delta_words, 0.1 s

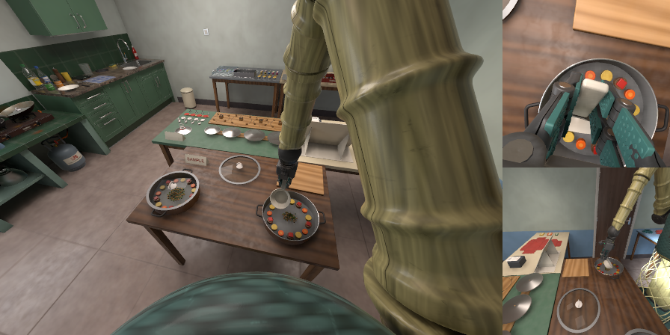R 162 607 536, 9 98 20, 93 -1 -37, 21. Camera 803, 0 69 72, 100 0 0

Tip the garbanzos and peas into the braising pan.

R right 0 close 6
